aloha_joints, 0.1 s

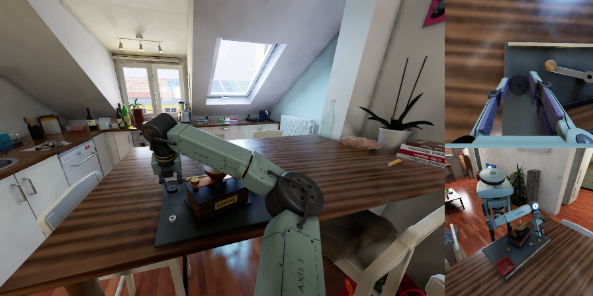R joints 17 110 -65 98 -84 98 56, 668 309 44, 33 18 -93, 48 -88 0, 38. Torso joints 600. Base. Head 13 19. Camera 247 21 352, 92 21 -33, 22 -97 0
[0.301, 1.925, -1.142, 1.711, -1.473, 1.715, 0.982, 0.32, 0.600, 0.000, 0.000, 0.000, 0.226, 0.331]

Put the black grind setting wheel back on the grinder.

[0.280, 1.985, -1.107, 1.622, -1.431, 1.760, 0.940, 0.24, 0.600, 0.000, 0.000, 0.000, 0.225, 0.331]
